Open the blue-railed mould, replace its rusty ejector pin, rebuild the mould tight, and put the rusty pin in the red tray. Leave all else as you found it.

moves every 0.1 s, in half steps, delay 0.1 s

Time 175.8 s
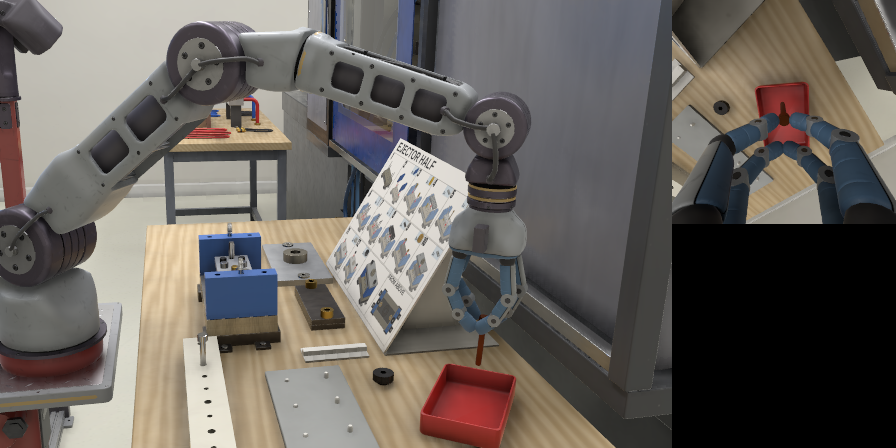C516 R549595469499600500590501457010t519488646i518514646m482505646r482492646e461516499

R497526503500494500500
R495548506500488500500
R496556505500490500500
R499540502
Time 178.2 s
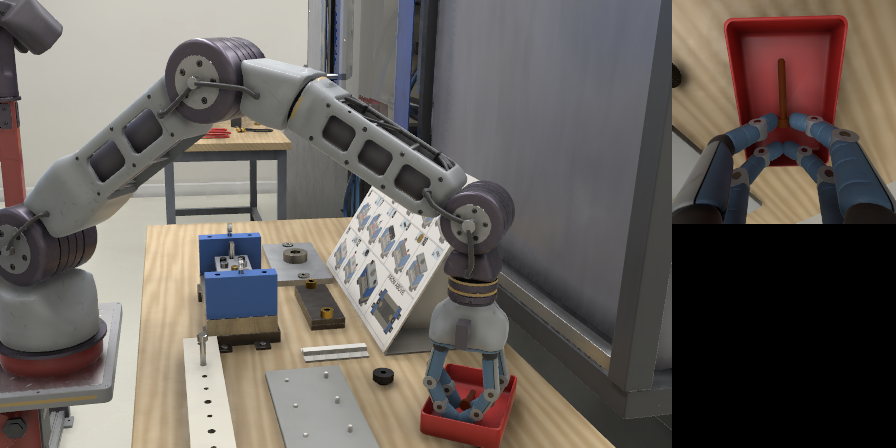C516 R542621455500600500592500462010t519487646i518513646m482505646r482492646e462521490

R500500500
hold
hold
R500500500500498500500t500502499i500498499m500498499r500502499
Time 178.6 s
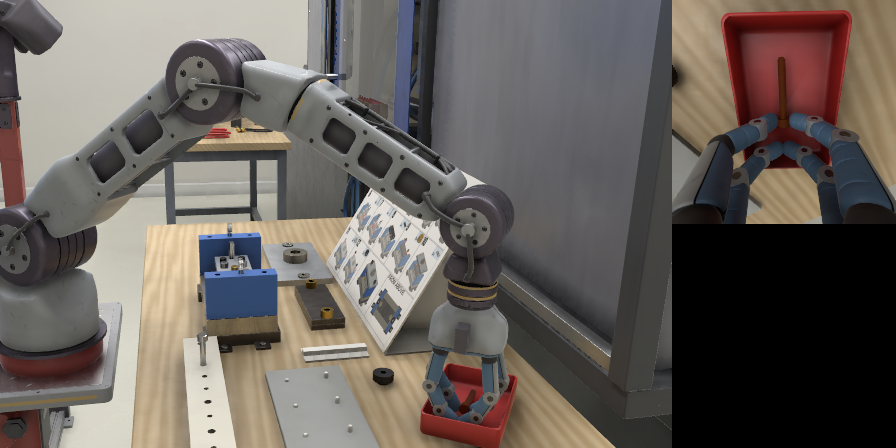C516 R542621455500600500592500462010t519487646i518513646m482505646r482492646e463521490

Rt500499500i500499500m500499500r500501500
Ri500501500m500501500r500499500
R500498500t500499500m500501500
R500490500t500499500i500501500m500501500r500499500
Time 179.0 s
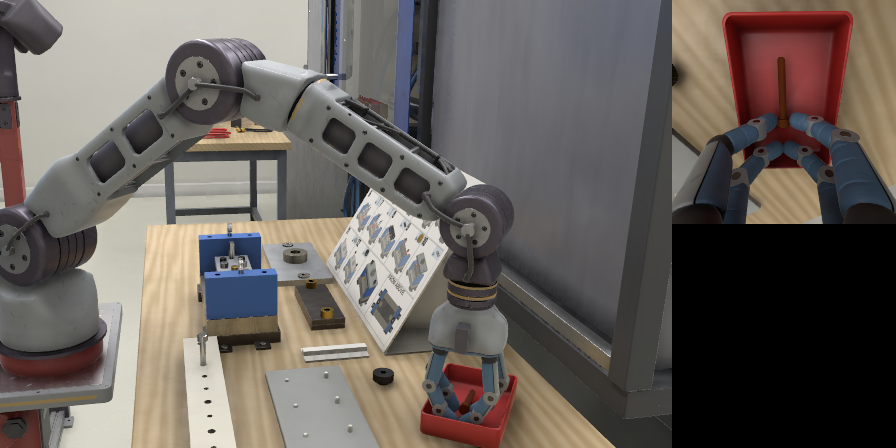C516 R542621455500600500593500463012t519486646i518514646m482506647r482491647e463521490

R500476500500502500500t500499500i500502500m500502500r500498500
R494454500t500495500i500506500m500507500r500492500
R483438504500504500500t500494500i500507500m500512500r500490500
R450440512500506500500t500496500i500505500m500511500
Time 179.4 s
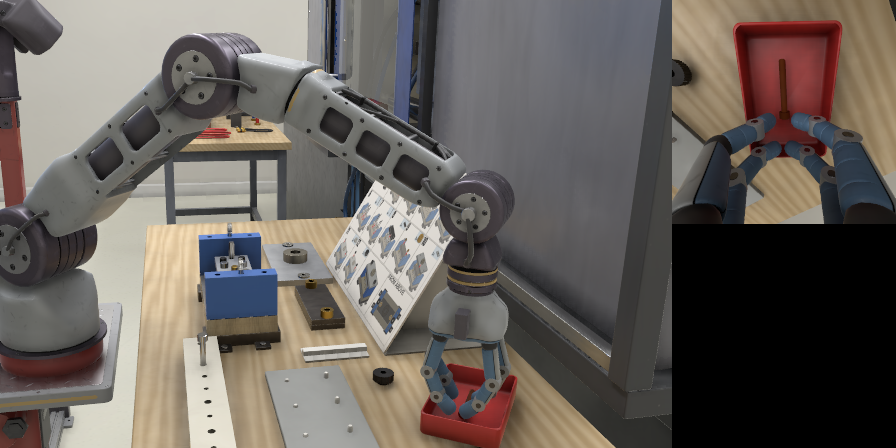C516 R542615455500600500592500462019t519483646i518517646m482510647r482487646e461520491

R416456520500508500500t500499500i500501500
R393470526500508500500
R389480528502510501500
R389484528502510501500m500501500
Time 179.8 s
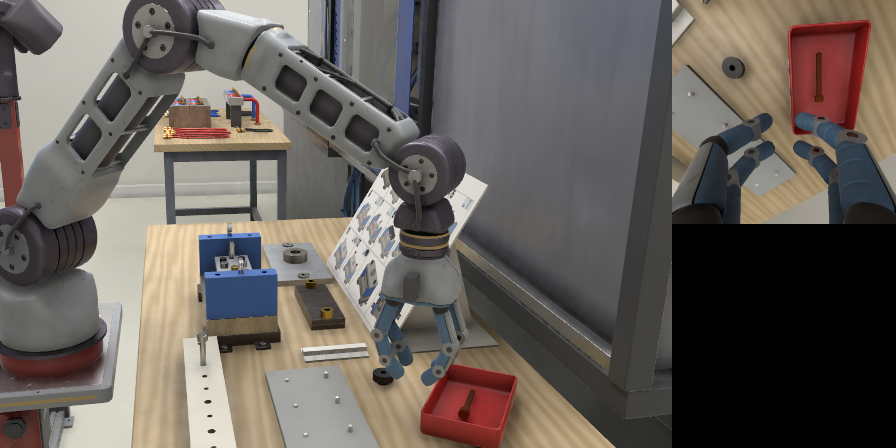C516 R525606459500600499590500457024t519480646i518520646m482519647r482481647e449506495

R390484526502510501500
R389484528500510500500
R389484528500510500500
R389484528500510503500
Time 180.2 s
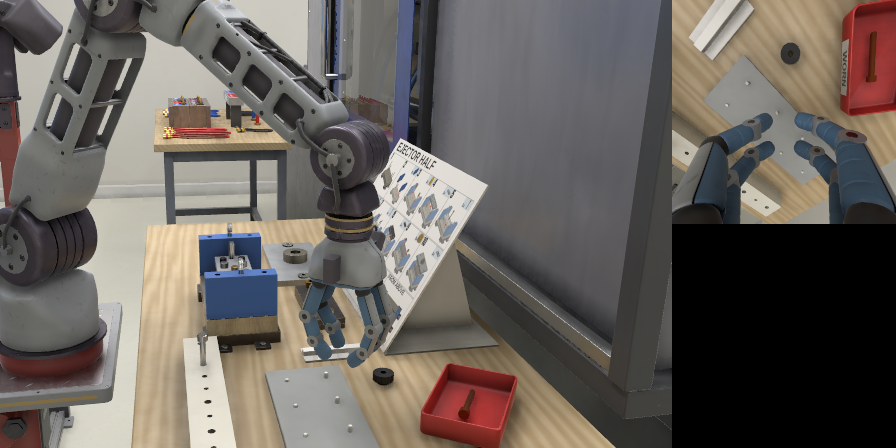C516 R502603464501600500587499450024t519480646i518520646m482519647r482481647e431494501

R390484526500510503500
R390484526502510501500
R389484528500510500500
R389486528502510501500
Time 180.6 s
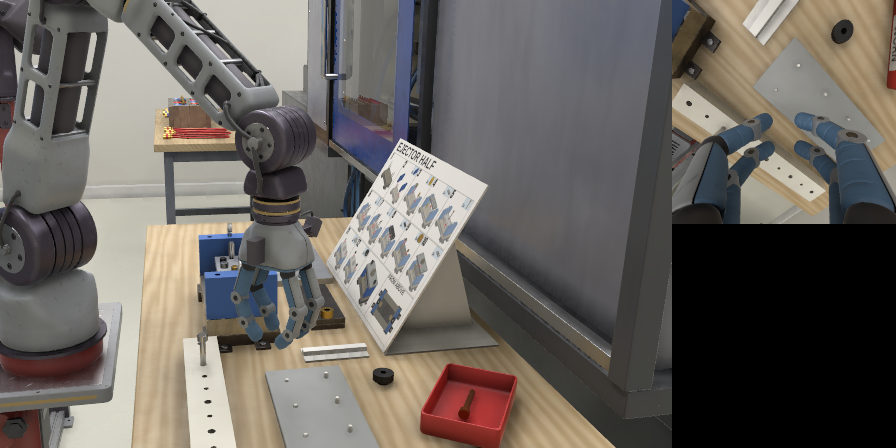C516 R480600470500600500583500444024t519480646i518520646m482519647r482481647e413486509

R390486526500510503500
R394488525500510503500
R408490524499508502500
R443494514
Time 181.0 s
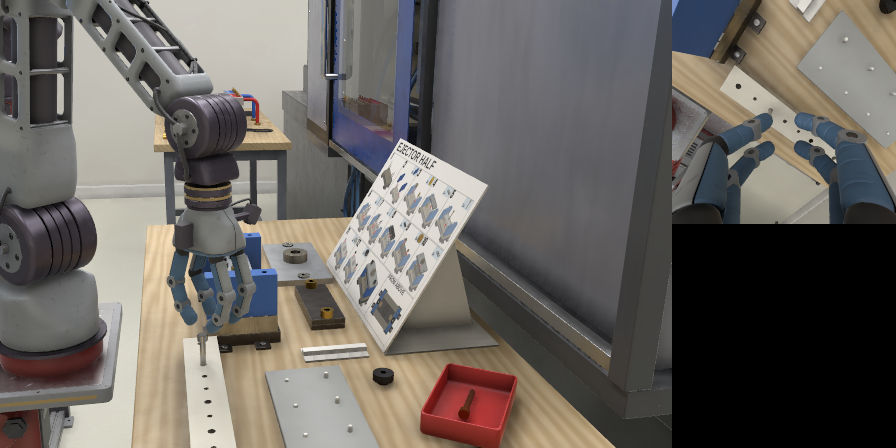C516 R458597475500600500579500439024t519480646i518520646m482519647r482481647e395481518

hold
R498500499502500501500
hold
hold
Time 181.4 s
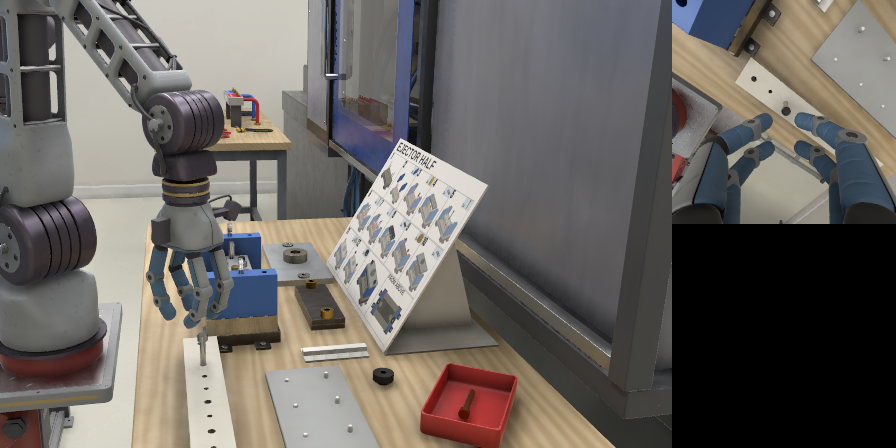C516 R453597476500600500578500438024t519480646i518520646m482519647r482481647e389481522

R503518497
R504536495
R504540495
R501530498
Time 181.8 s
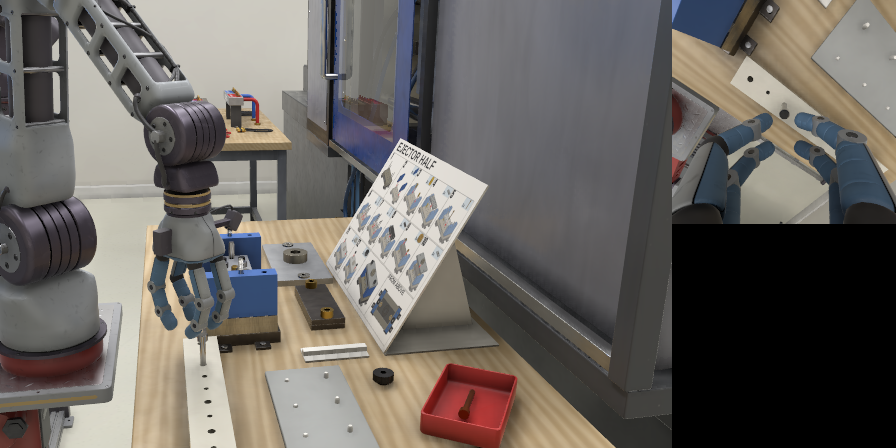C516 R454601475499600500578501438024t519480646i518520646m482519647r482481647e392481521

R500524500
R500520500
hold
R500504500
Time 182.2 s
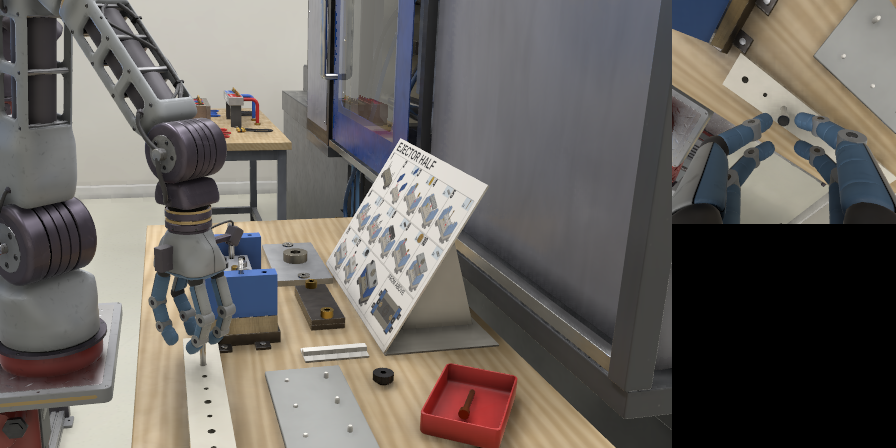C516 R454606475500600500578500438024t519480646i518520646m482519647r482481647e395481518

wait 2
Rt500503500i500498500m500496500r500503500
Rt500505500i500496500m500495500r500505500
Rm500495500
Rt500505500i500496500m500495500r500505500
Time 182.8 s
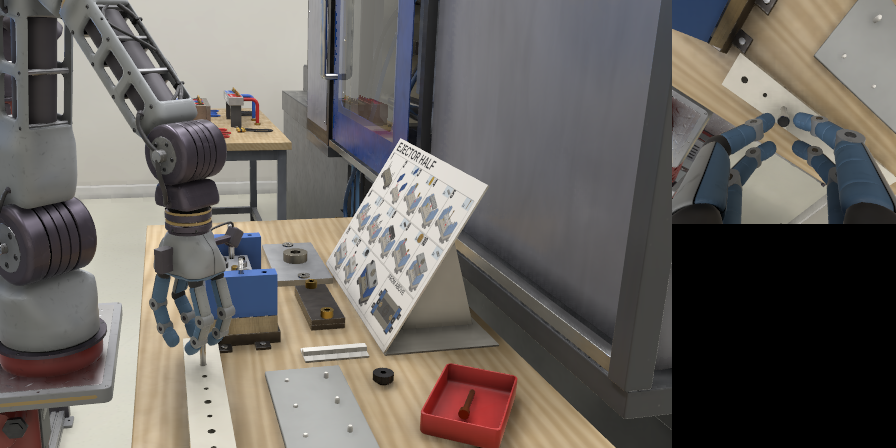C516 R454606475500600500578500438018t519484646i518518646m482516647r482484647e395482518

Rt500505500i500496500m500495500r500505500
Ri500496500m500495500r500505500
Rt499500500i500501500m500495500r500505500
Rt500499500i500501500m500494500r500505500
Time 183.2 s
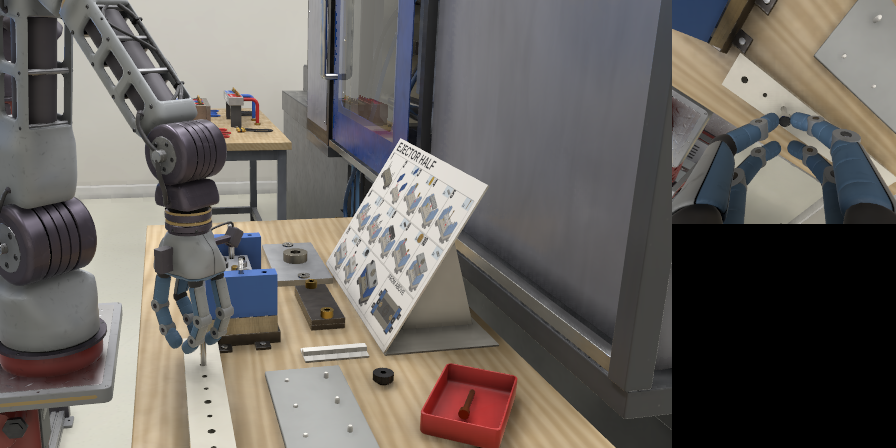C516 R454606475500600500578500438011t519488647i518515647m482511647r482489647e395482518

Rm500494500r500505500
Rt500501500i500499500m500498500r500503500
Rt500505498i500494498m500495497r500505497
Rr500505497
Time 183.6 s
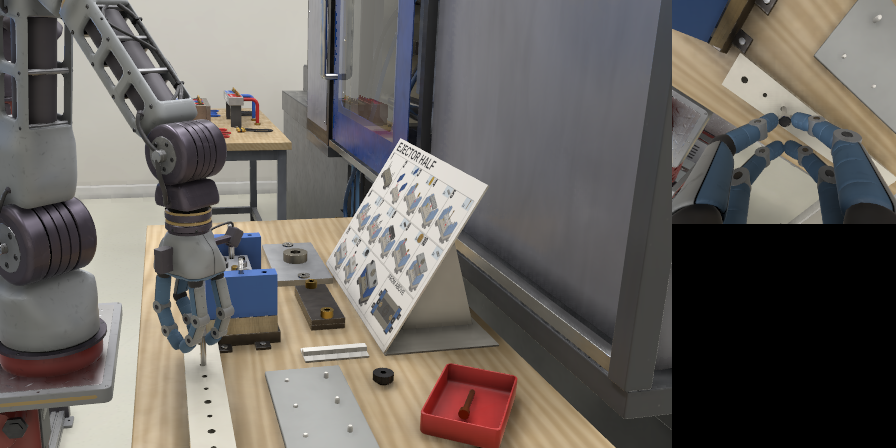C516 R454606475500600500578500438013t518487647i518516647m482507647r482493647e395482518

Ri500494498
R499498502
R499492502
R500482500
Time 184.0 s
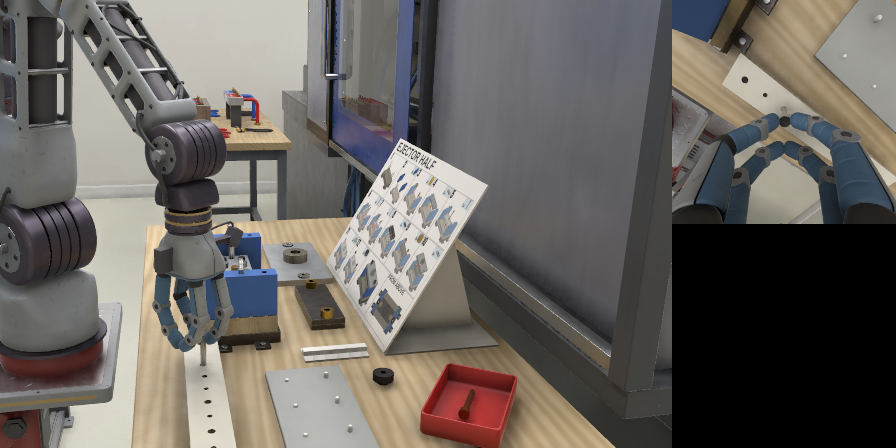C516 R454606476500600500578500438010t518489646i518515646m482506646r482493646e395482518

R500474500
R500468500
R500462500
R500462500
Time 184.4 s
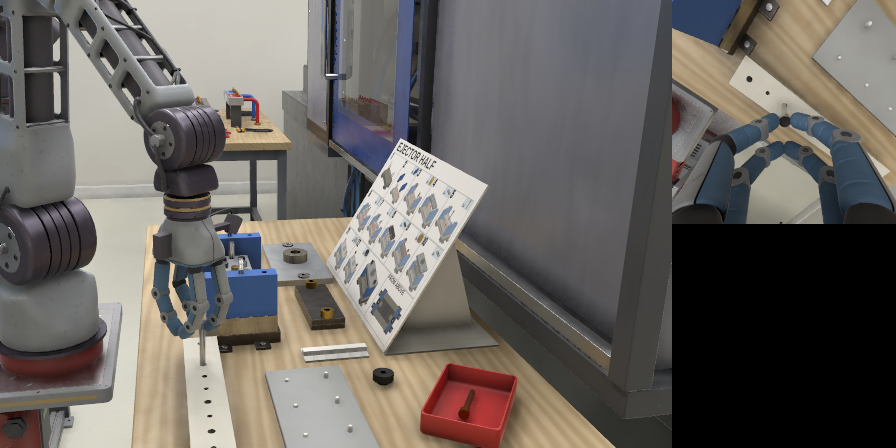C516 R454600475500600500578500438010t518489646i518515646m482506646r482493646e392481520

R500474500
hold
hold
hold
R500468521
